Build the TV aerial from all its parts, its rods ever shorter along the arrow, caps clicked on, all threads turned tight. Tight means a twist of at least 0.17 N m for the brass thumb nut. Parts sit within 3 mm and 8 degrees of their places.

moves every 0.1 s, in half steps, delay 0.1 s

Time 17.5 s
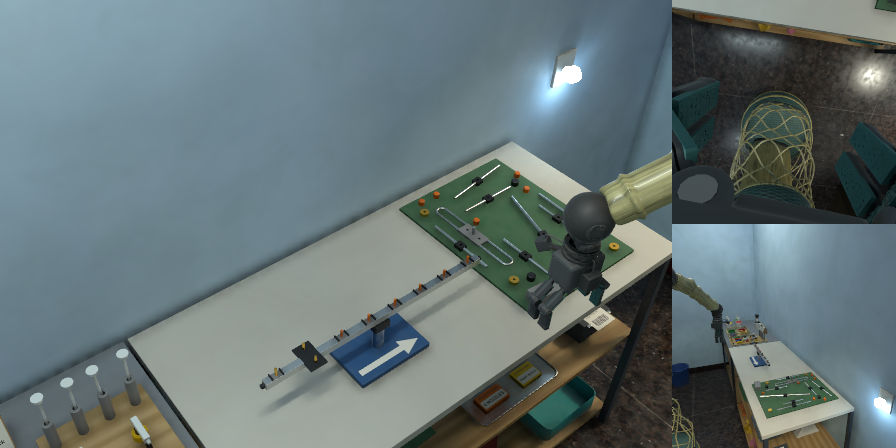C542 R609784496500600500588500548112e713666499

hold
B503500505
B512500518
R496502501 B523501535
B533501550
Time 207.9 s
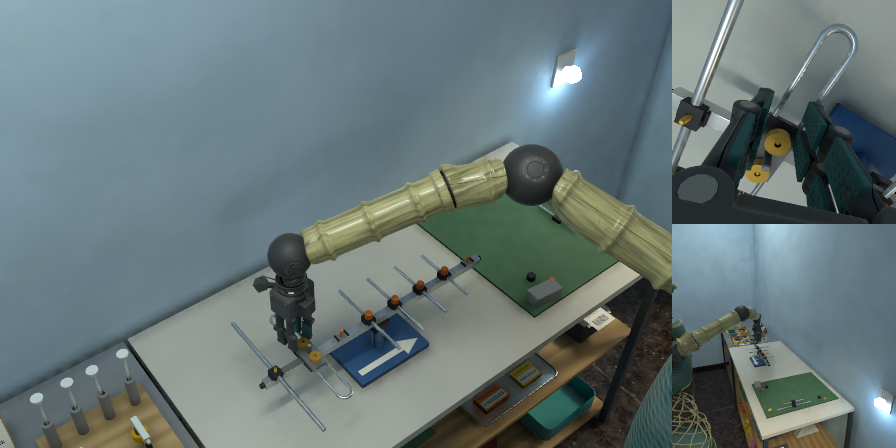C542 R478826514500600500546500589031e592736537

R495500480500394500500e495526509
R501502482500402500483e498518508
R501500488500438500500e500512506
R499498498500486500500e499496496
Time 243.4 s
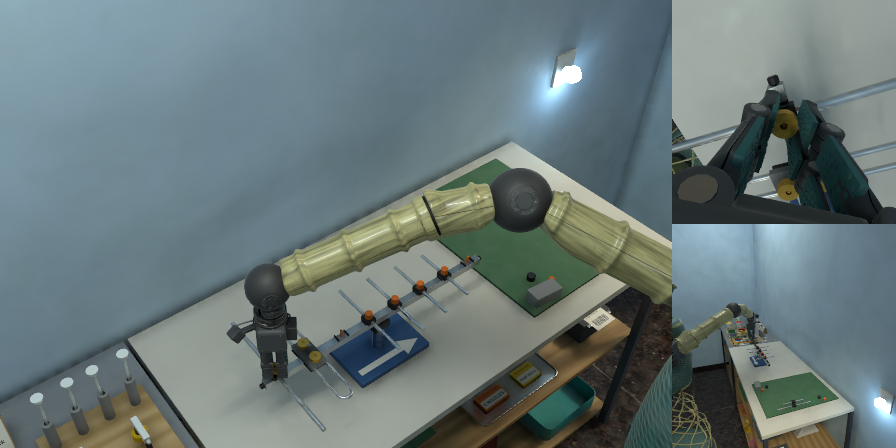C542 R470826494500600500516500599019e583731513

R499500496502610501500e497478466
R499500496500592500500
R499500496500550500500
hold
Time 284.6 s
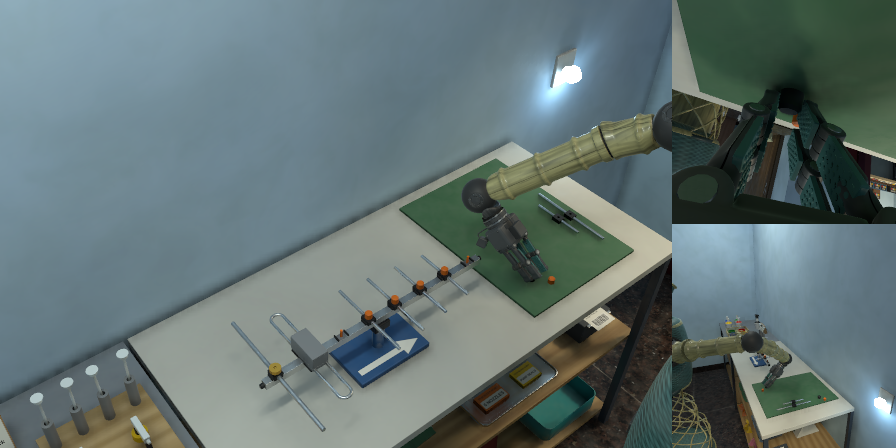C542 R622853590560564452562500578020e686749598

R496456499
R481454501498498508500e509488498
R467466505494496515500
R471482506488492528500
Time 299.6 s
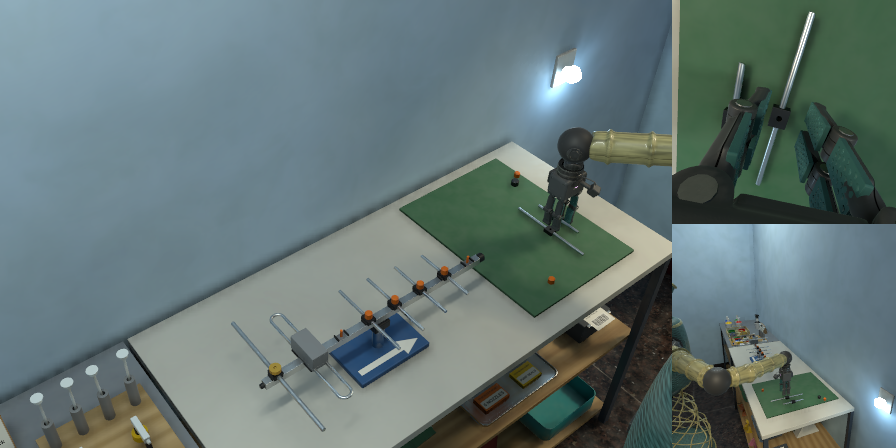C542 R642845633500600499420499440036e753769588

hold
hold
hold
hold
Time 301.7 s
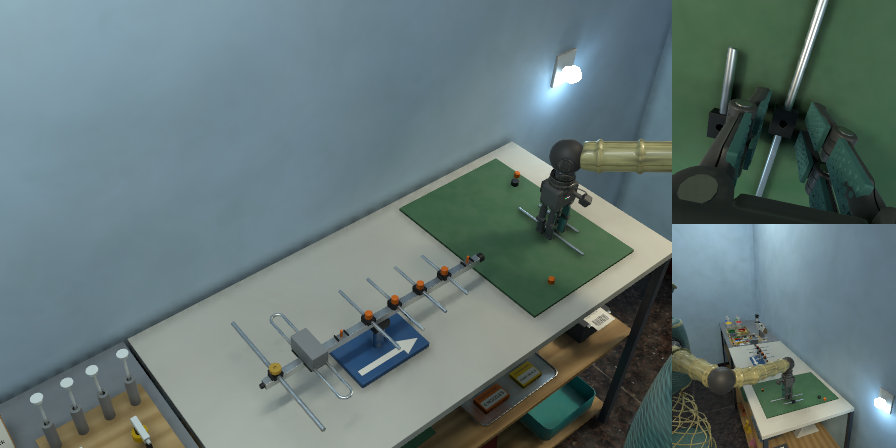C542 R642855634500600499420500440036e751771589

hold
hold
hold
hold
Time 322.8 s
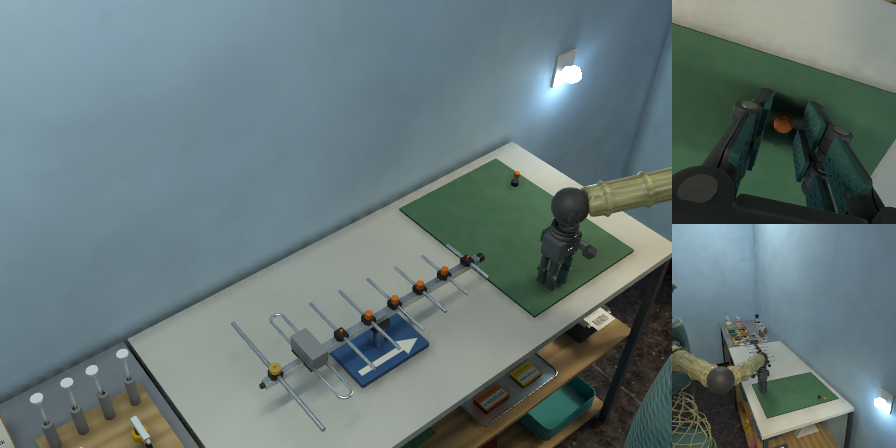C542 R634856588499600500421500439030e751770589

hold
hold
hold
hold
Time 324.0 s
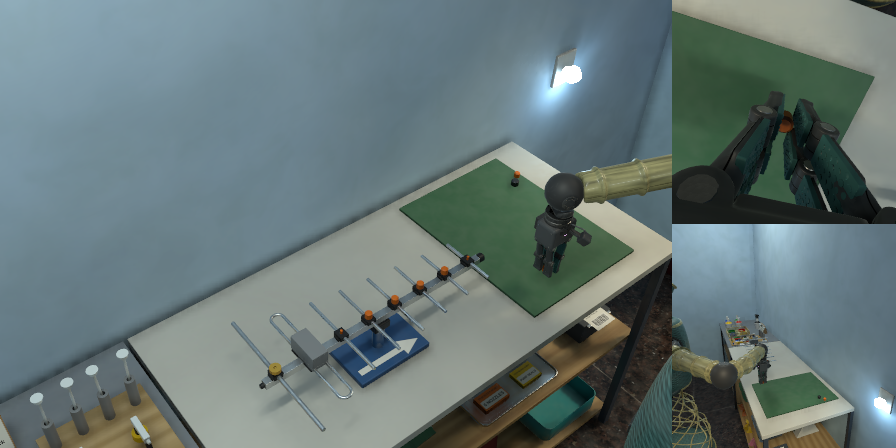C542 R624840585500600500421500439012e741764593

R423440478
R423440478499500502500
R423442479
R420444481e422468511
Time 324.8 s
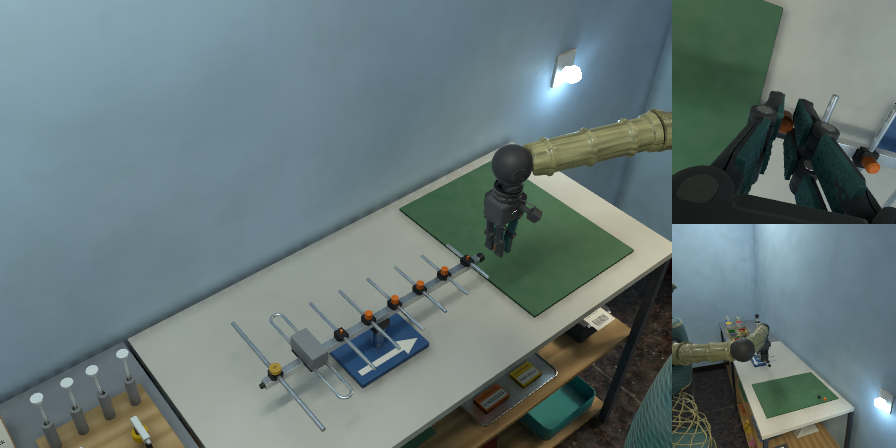C542 R589816576500600500421500439012e705747597

R457486490e458494500
R480494496
hold
R501500498
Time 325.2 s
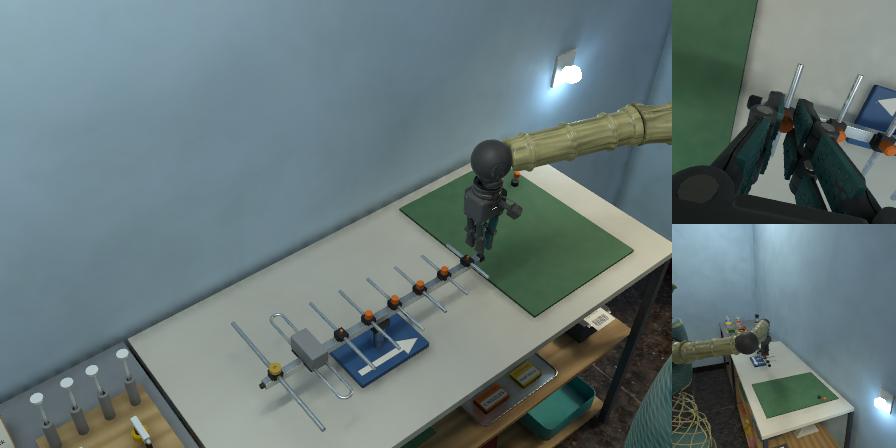C542 R581813574500600500421500439012e700746597

hold
hold
hold
R500500500
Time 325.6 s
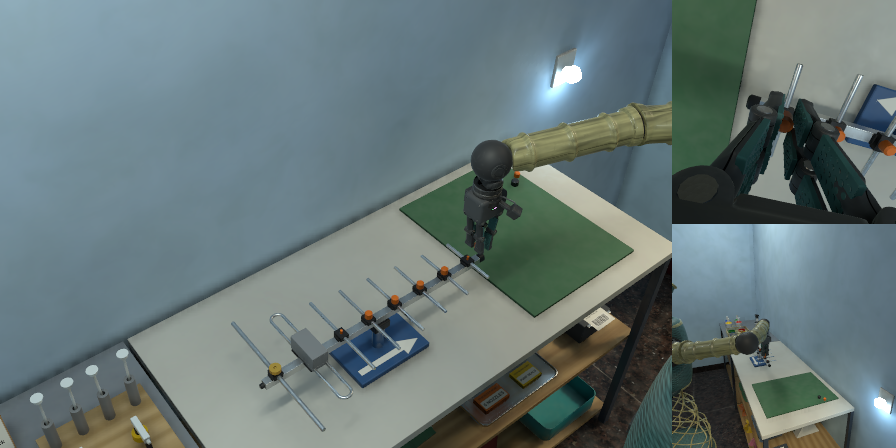C542 R582813574500600500421500439012e700746597

R500500500
R500500500
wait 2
R493512504
R485524510
R480534513
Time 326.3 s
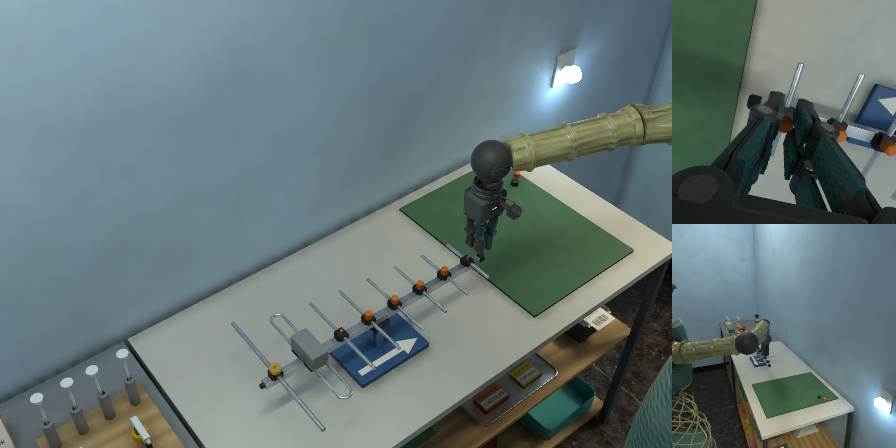C542 R581815575500600500421500439012e698747598

R482536511501500502500
R490530507
R497520503
R498514499500500500500e495514503
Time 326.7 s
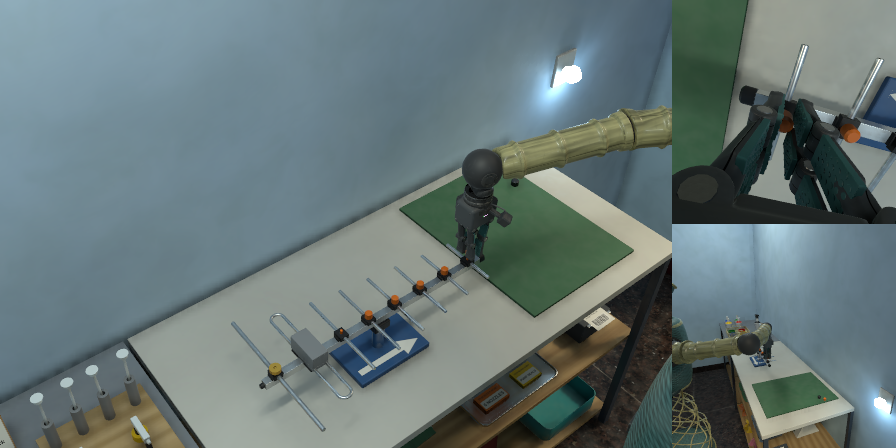C542 R578822577499600500421499439012e696749598

R498512499
R500520500
R501524498
R501518498
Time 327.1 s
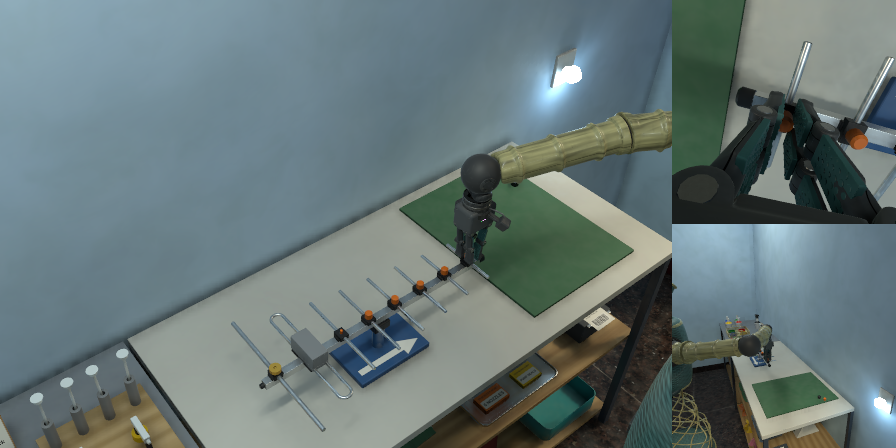C542 R577825577499600500421499439012e696751598

R500514500
R500506500
R500496500
R501494498
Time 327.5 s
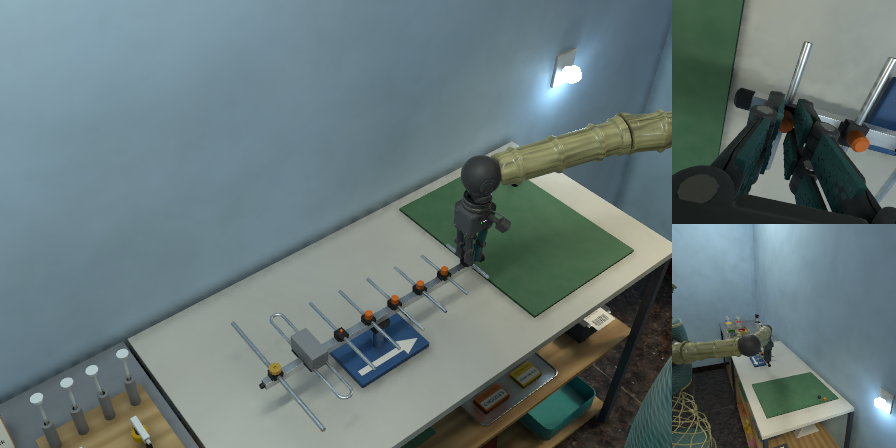C542 R577825577499600500421499439012e696750598

hold
hold
R501494498500500500518
hold
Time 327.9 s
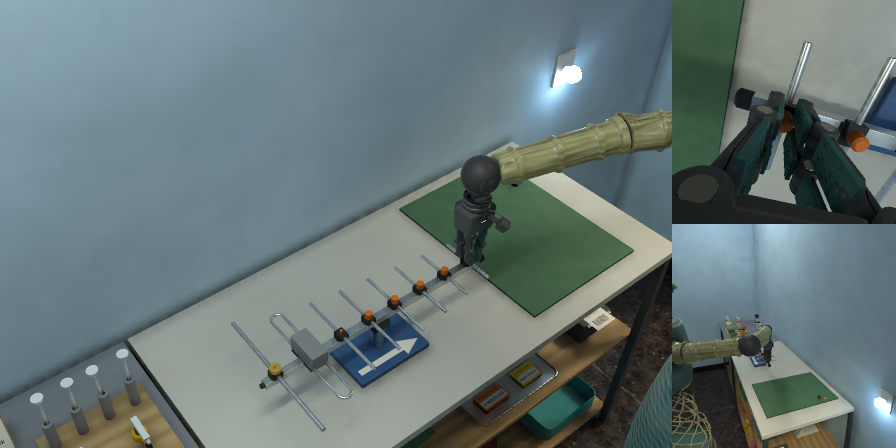C542 R577825577499600500421499439012e696750598

hold
hold
R500490500
R500468500
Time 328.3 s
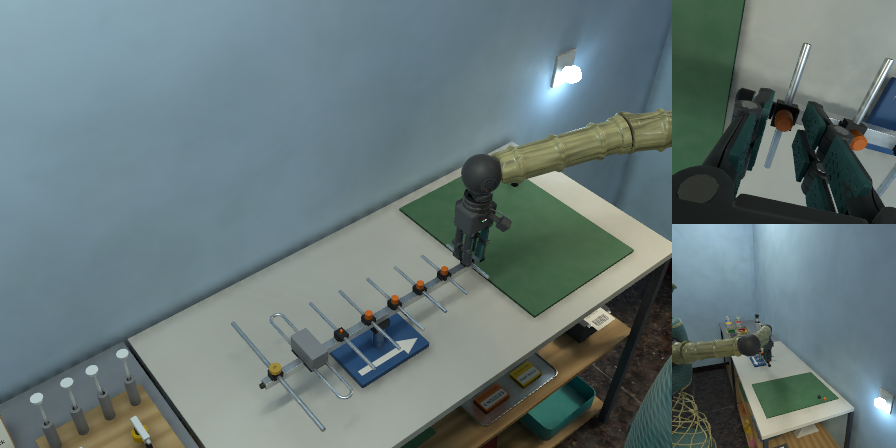C542 R577825577499600500421499439030e696750598

R507450512500506500506e511486497
R517444536500514500500e526490497
R529460565500518500500e536498498
R540490585500522500500e544510500
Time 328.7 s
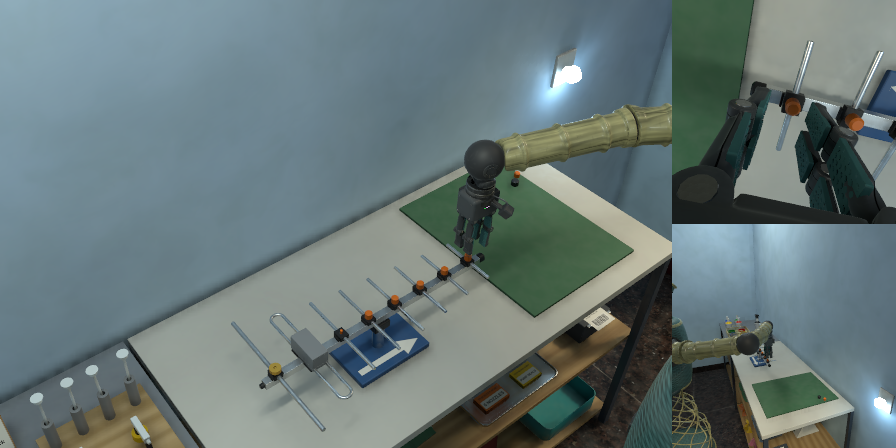C542 R580814583499600500417499444036e702747598

R543512594500524500500e546516501
R543520596500524500500e544518500
R543522596501524498500e537518500
R543526594501524498500e534516499
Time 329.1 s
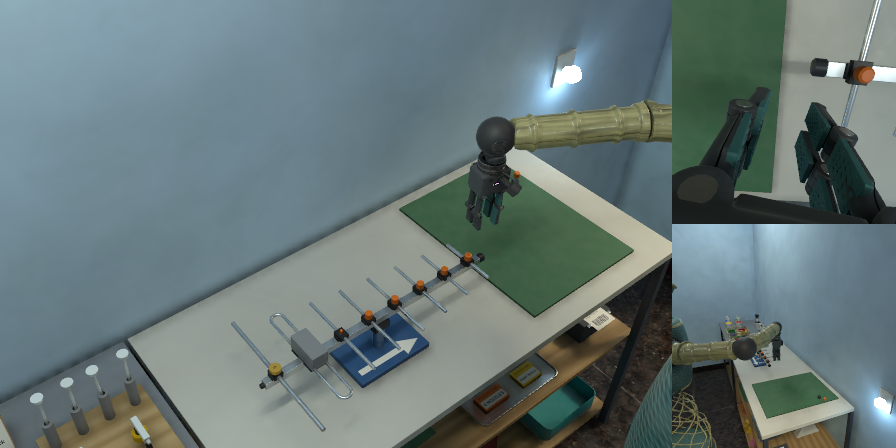C542 R589816604499600500408499460036e711751598

R543528594500524500500e527516500
R543528594502524501500e527520500
R543528594502524499500e523522500
R541528593502524499500
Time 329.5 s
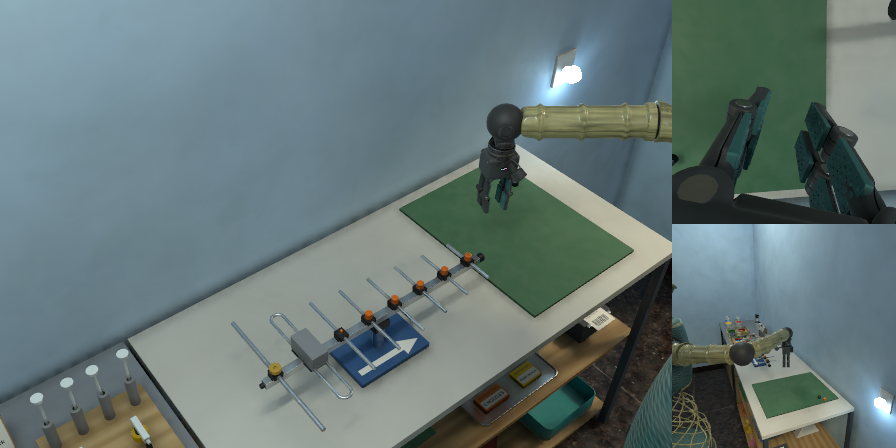C542 R599823625499600499403499478036e717756598

R540528593502524501500
R541530593502524501500
R544530592502524499500e501518502
R541528593502524499500e497520503
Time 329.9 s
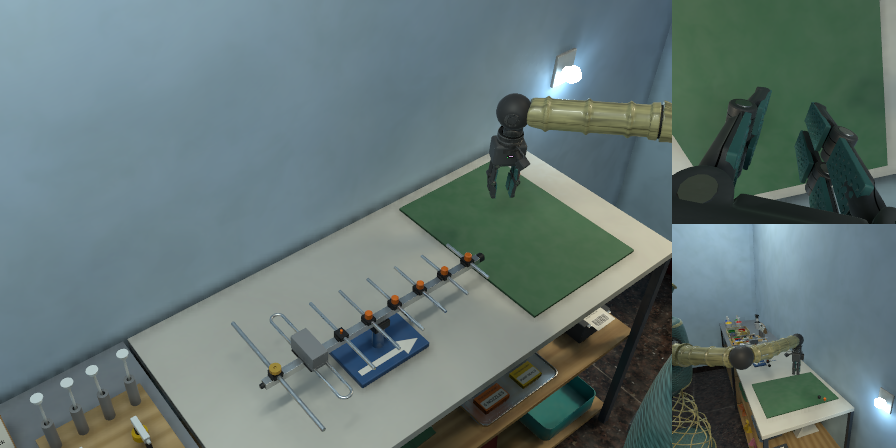C542 R608830646500600500400500496036e718759598

R540528593502524501500e493518504
R540528593502524501500
R542530591501524498500
R541528593502524499500
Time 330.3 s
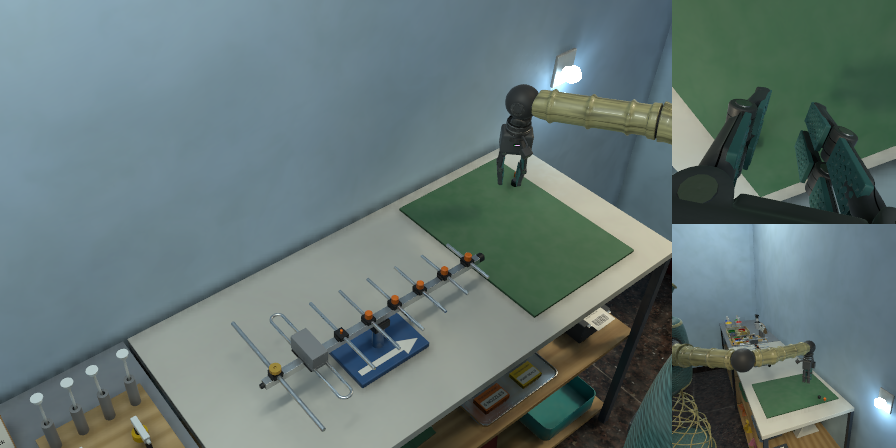C542 R618836668500600499401500515036e715762599

R540528593502524501500e467522507
R540528591502522501500e463528506
R535526579502520499500
R522518559502516499500
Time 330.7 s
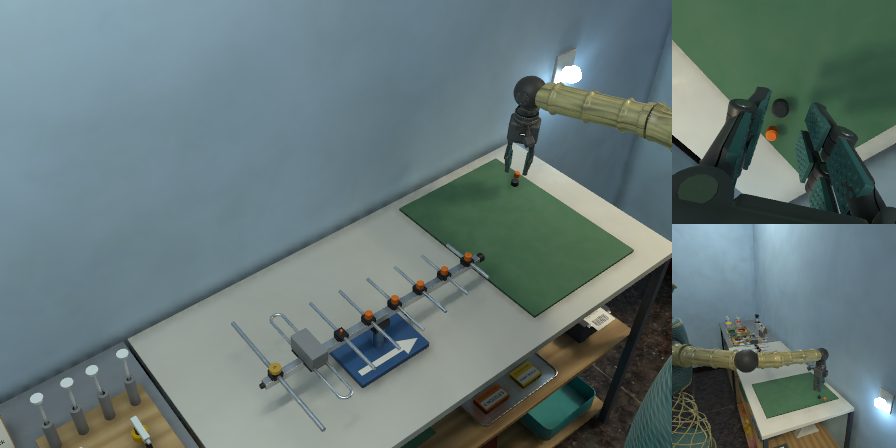C542 R627843688500600499405500532036e706767600

R511508532
R501500511
R498496499502502501500
hold
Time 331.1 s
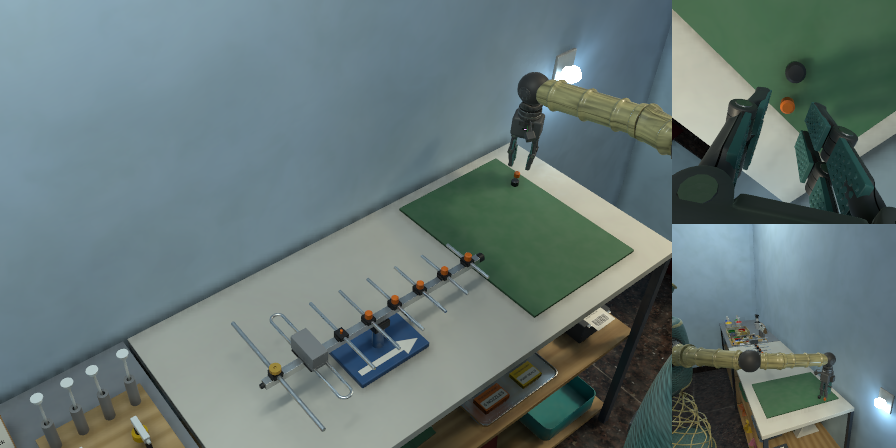C542 R630845695500600499407500538036e703768601

hold
R496516499501500498494
R496532501
R494536500
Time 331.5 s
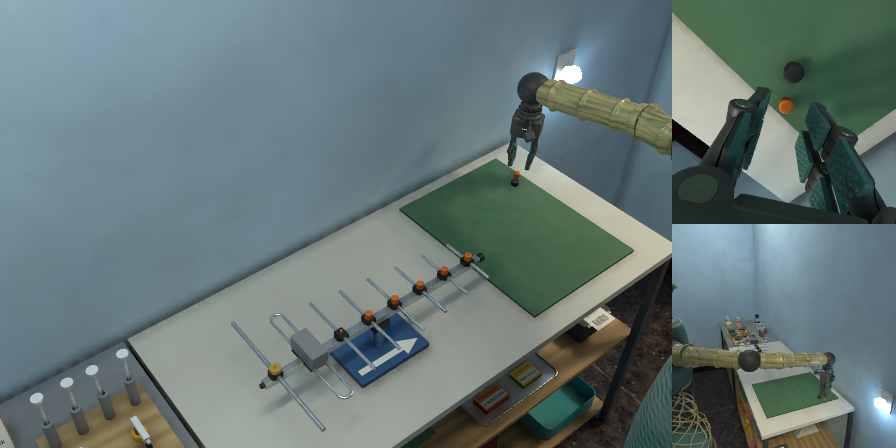C542 R629848695500600500408501538032e701770601

R496532499
R499530496
R499524498
R498512499
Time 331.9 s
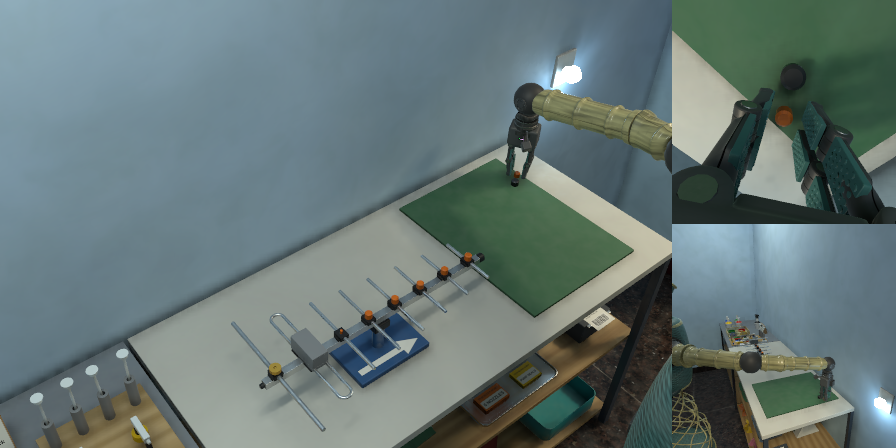C542 R629855695501600499408501538030e700772601

hold
R501498498
R501498498502500501470
hold
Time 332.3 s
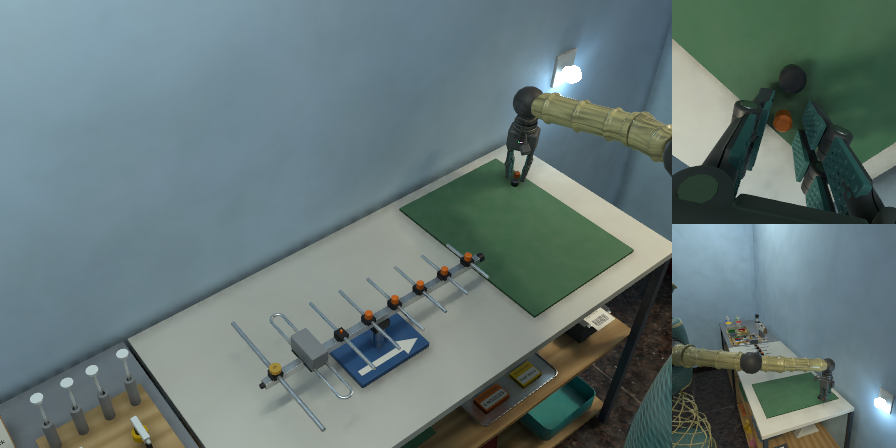C542 R629856695500600500408500538030e700773601

hold
hold
hold
hold
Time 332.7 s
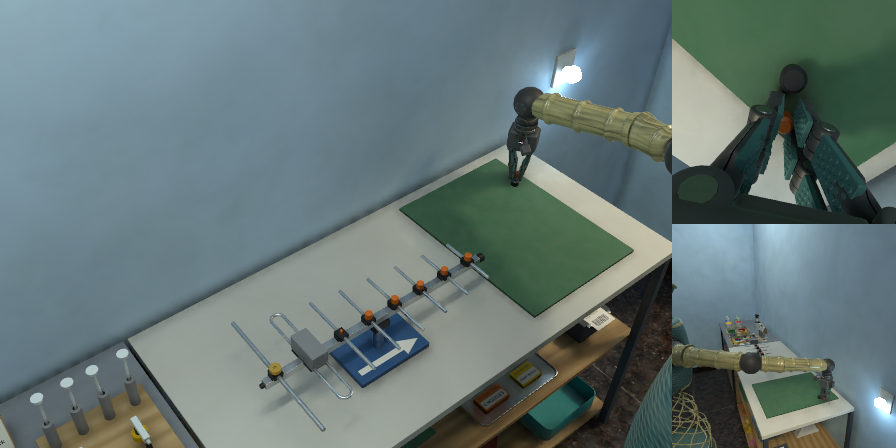C542 R629856695500600500408500538012e700772601

hold
hold
R499496498
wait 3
R499476496e511498499
R495456490
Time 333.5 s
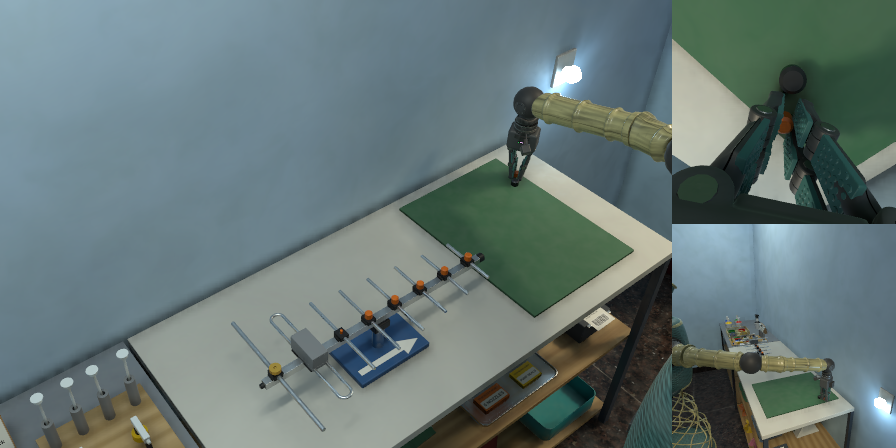C542 R629856695500600500408500538012e701772601

R477452466
R457460440
R444470421
R440476414e518482497
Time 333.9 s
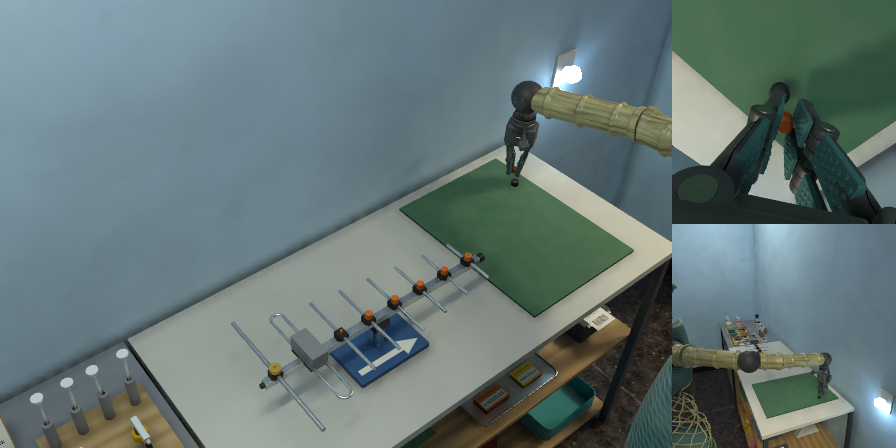C542 R622846686500600501408500538012e706766600

R437478411e511486497
R437478411e502484499
R438480411e496482499
R437480411e492488500
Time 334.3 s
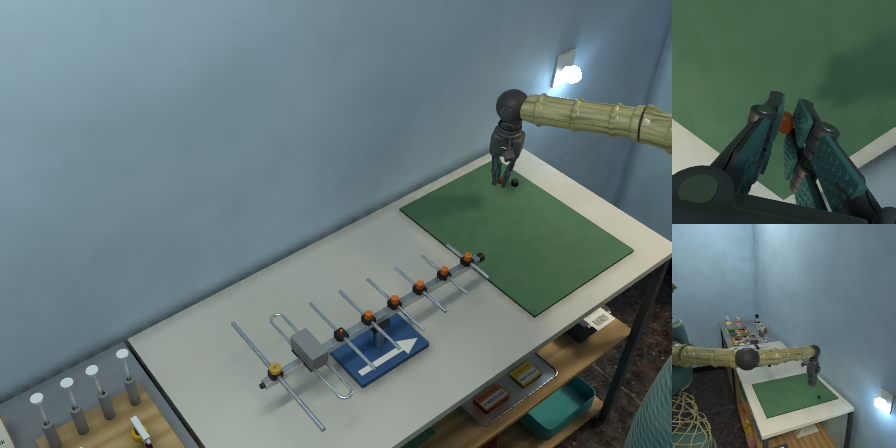C542 R609842666500600501408500538012e708762600

R435478410
R435478410
R437480411e475482499
R437480411e475488499
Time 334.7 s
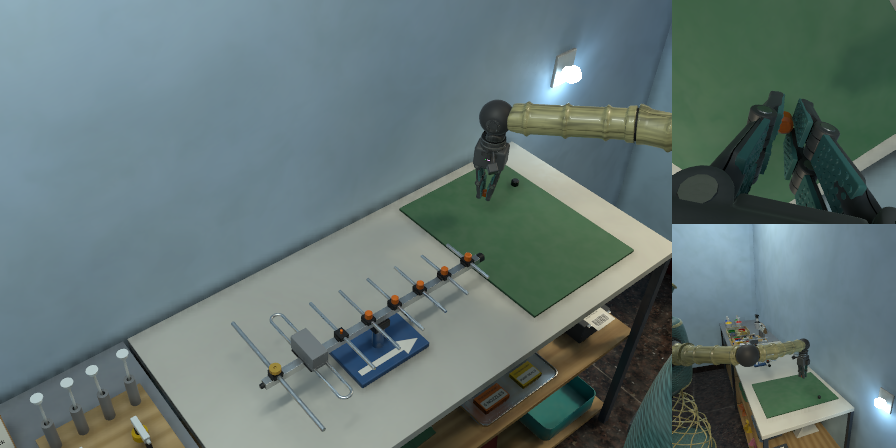C542 R595837646500600501408500538012e704758600

R437478411e469488499
R437478411e465484498
R437478411e461482497
R437478411e457482496
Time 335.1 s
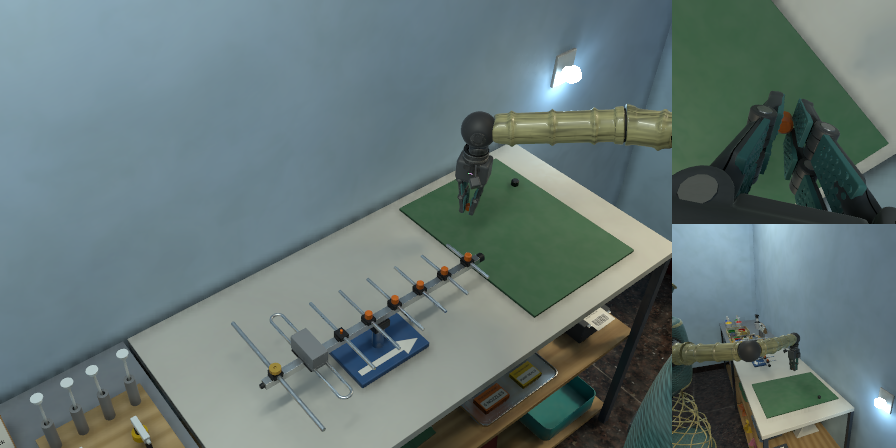C542 R581833627500600501408500538012e696755599

R437480411e454482495
R437480411e450482494
R438478413e446482493
R438478411e446480491
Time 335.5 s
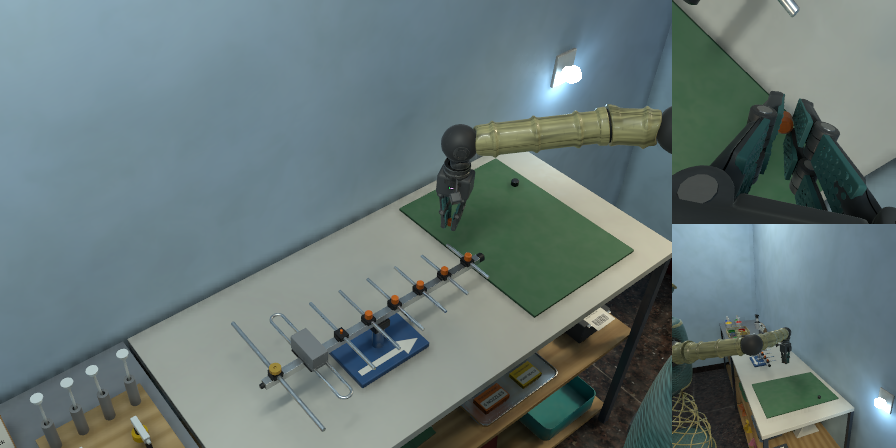C542 R567828607500600500408500538012e685750598

R437478411e441482489
R437480411e437482486
R437480411e436482483
R438478411e437482482
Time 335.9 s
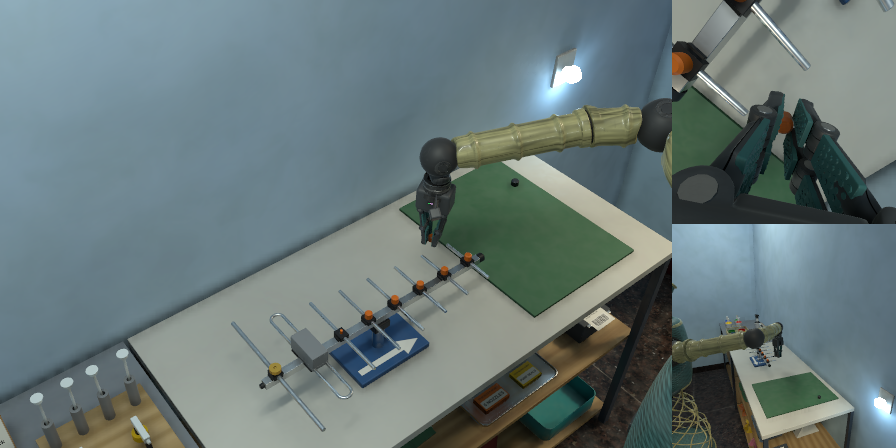C542 R554824587501600500408500538012e671746595

R438478411e435482479
R437480411e432484476
R436480413e429484473
R436482413e427486470
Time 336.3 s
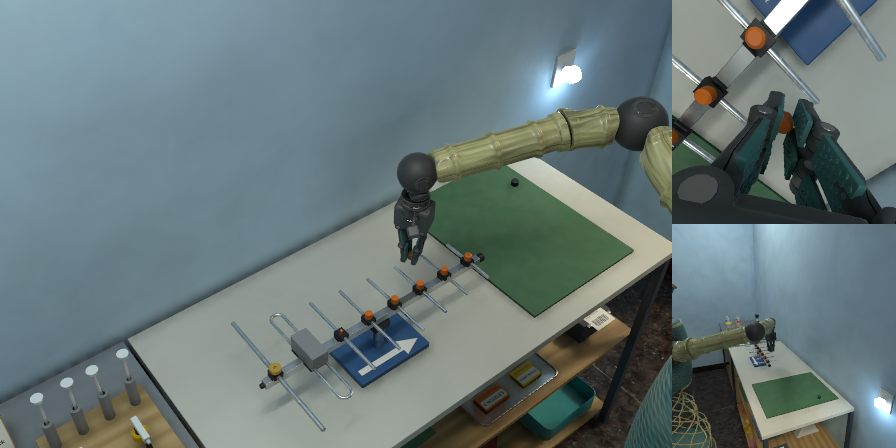C542 R540819567501600500408501538012e655742589

R437482411e428486467
R437484409e429490465
R437486411e428490460
R437488411e429492458
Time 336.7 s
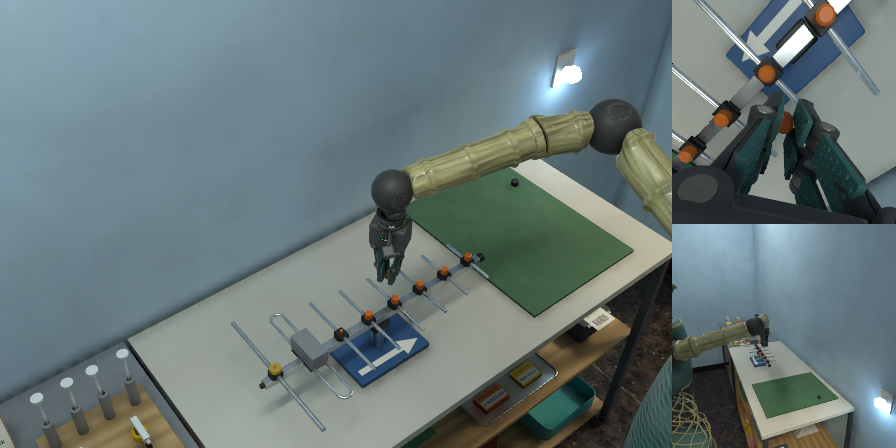C542 R526816547501600500408501538012e638740581

R437490409e426492453
R437492411e427492450
R437494411e428498448
R441494416e432498447
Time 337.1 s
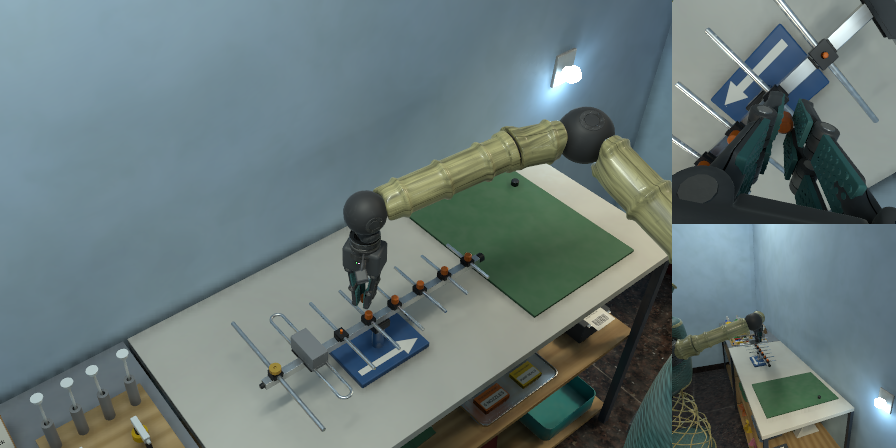C542 R512814528501600500408501538012e621738569

R453498432501500502500e448502458
R468498453
R486500477
hold
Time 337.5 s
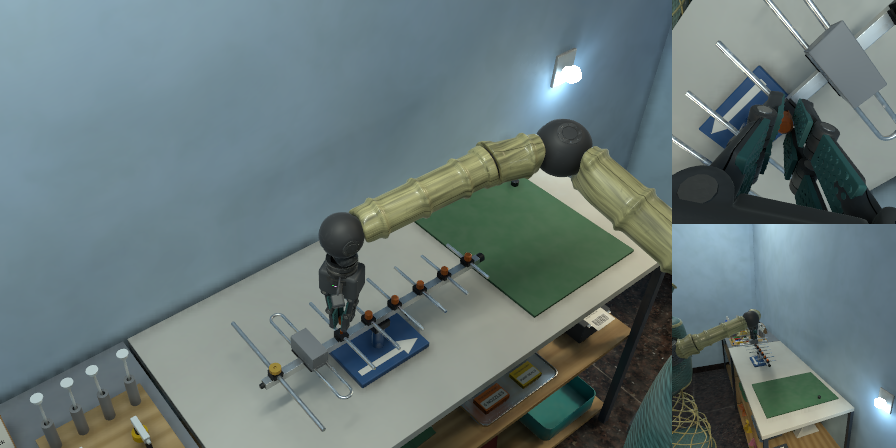C542 R503813514500600501408500538012e612738562

R500500500
hold
hold
hold
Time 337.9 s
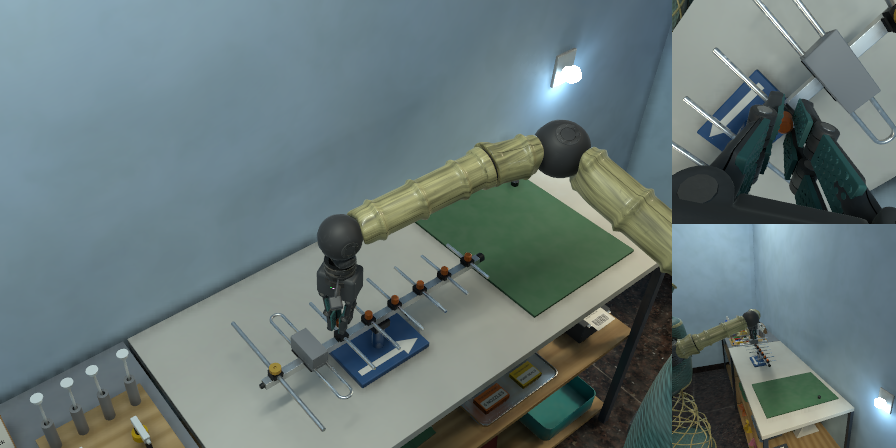C542 R503813514500600500408500538012e612738562

R502500501
hold
hold
R500500500
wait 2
R501512511
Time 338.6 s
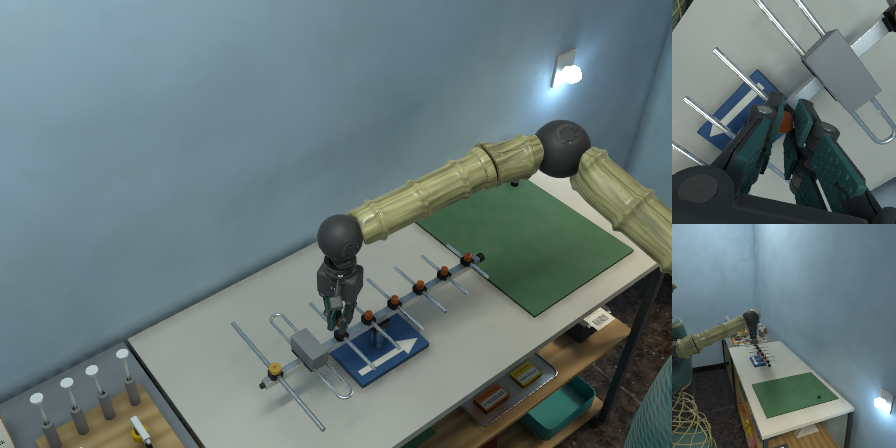C542 R503813514500600500408500538012e612738562

R503526520
R503534524498500501500
R502536521
R502530513e505522512
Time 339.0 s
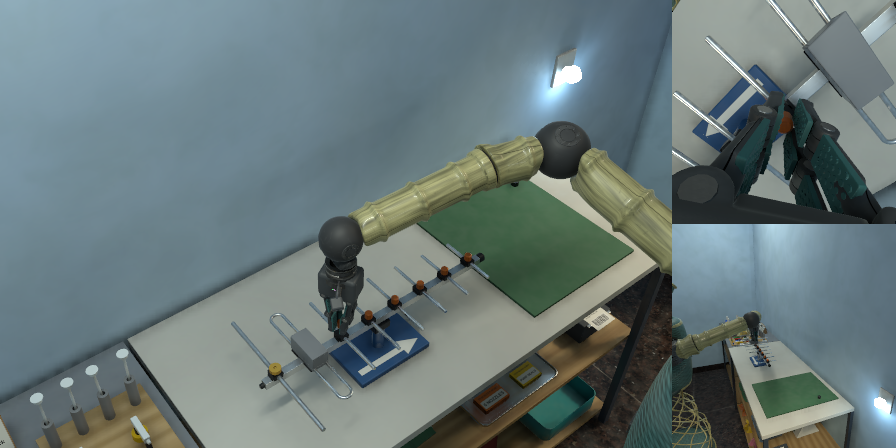C542 R503819518499600499408500538012e614742565

R501522504
R499516502
R500514500
R501520498
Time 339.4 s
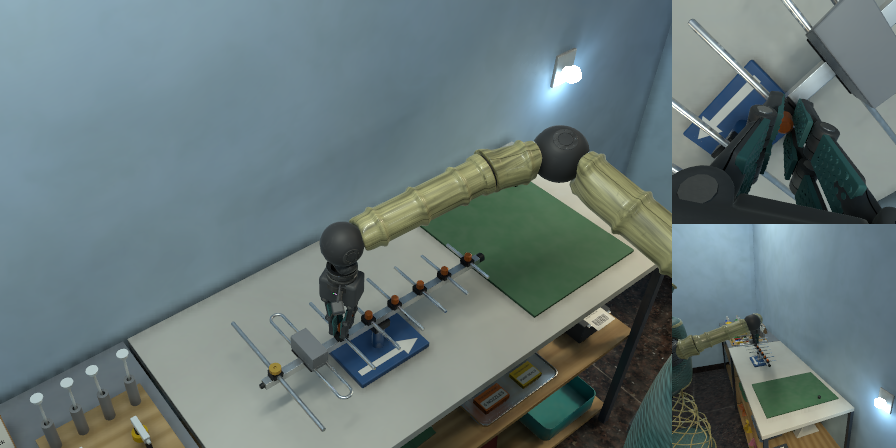C542 R503824520499600499408500538012e614744566

R500532500
R500522500
R500518500
R500508500
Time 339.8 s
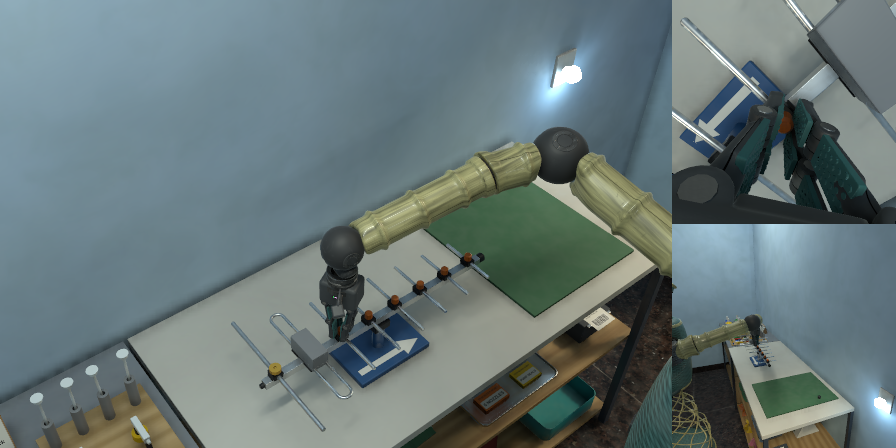C542 R503826520499600499408499538012e613745565

R500496500
R500494500e503502503
hold
hold
